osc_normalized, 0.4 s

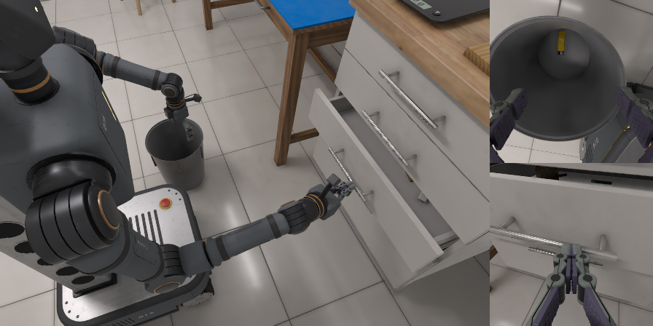R 666 -157 496, 91 27 -31, 28 -96 0, 0. L 283 377 320, 0 0 -100, 29 -96 0, 106. Camera 240 -480 1235, 20 55 -81, 94 -34 0

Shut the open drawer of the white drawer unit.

[0.215, -0.004, -0.003, 0.000, 0.000, 0.000, 1.00, 0.002, 0.001, -0.001, 0.000, 0.000, 0.000, -1.00]
